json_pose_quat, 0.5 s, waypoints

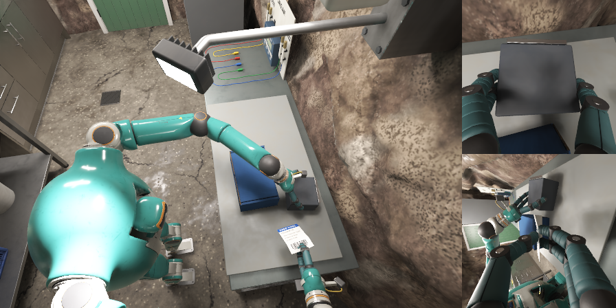R 610 -172 190, 12 86 -49, 8 -50 -86, 0, tips 0 -8 145, 12 6 146, -12 5 145. L 688 56 84, 57 -15 -81, -21 -98 4, 116, tips 0 67 148, 12 -67 146, -12 -66 146. Base. Camera 396 -277 1005, 4 51 -86, 99 -14 -3
{"right": {"position": [0.610, -0.172, 0.190], "rotation": [0.500, -0.863, -0.005, -0.070], "gripper": 0.000, "thumb": [0.000, -0.008, 0.145], "index": [0.012, 0.006, 0.146], "middle": [-0.012, 0.005, 0.145]}, "left": {"position": [0.688, 0.056, 0.084], "rotation": [0.051, 0.946, -0.097, 0.306], "gripper": 0.116, "thumb": [0.000, 0.067, 0.148], "index": [0.012, -0.067, 0.146], "middle": [-0.012, -0.066, 0.146]}, "base": [0.000, 0.000, 0.000]}

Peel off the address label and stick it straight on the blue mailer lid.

{"right": {"position": [0.610, -0.173, 0.195], "rotation": [0.500, -0.863, -0.007, -0.074], "thumb": [0.000, 0.002, 0.139], "index": [0.012, -0.001, 0.144], "middle": [-0.012, -0.003, 0.142]}, "left": {"position": [0.687, 0.054, 0.089], "rotation": [0.045, 0.946, -0.098, 0.306], "gripper": 0.101, "thumb": [0.000, 0.034, 0.152], "index": [0.012, -0.034, 0.149], "middle": [-0.012, -0.035, 0.149]}}
